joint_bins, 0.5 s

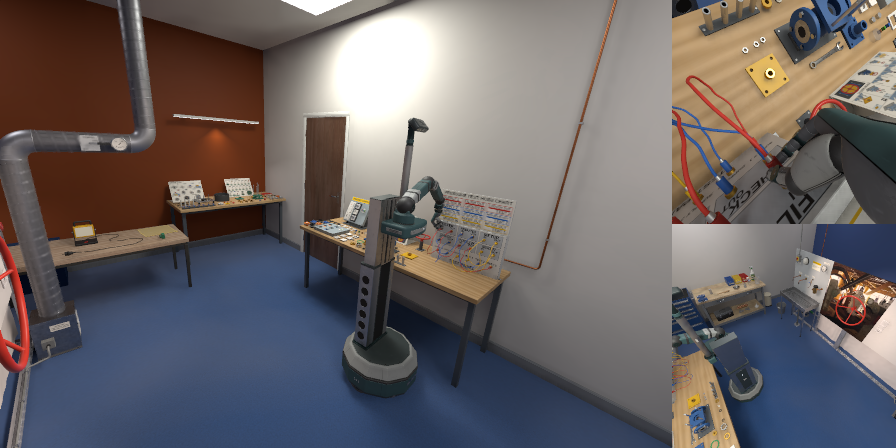R joints -94 63 60 50 -92, 51 652 1064, 59 16 -79, -80 0 -60, 1, tips 17 37 124, 16 60 125, 6 45 63. Torso joints 855. Base. Camera 903 -1590 1711, -64 71 -28, 73 68 5

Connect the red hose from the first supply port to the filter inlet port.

126 99 193 61 117 17 128 117 131 127 140 131 128 128 128 128 128 128 128
